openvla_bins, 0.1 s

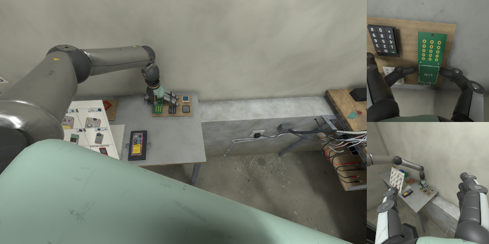R 387 -45 255, -71 -52 47, 69 -64 35, 126, tips 0 -75 145, 23 74 147, 0 74 147, -23 74 147. L -134 -103 915, 4 50 87, -100 4 2, 45, tips 0 32 129, 23 -102 129, 0 -30 131, -23 -102 129. Base. Head 19 60. Camera 753, 0 -50 -87

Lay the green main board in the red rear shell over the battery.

128 128 128 128 128 128 255 128 128 128 128 128 128 128 128 128 128 128 128 128 128 128 128 128 128 68 128 128 128 128 128 128 128 128 128 128 128 128 128 128 128 128 128
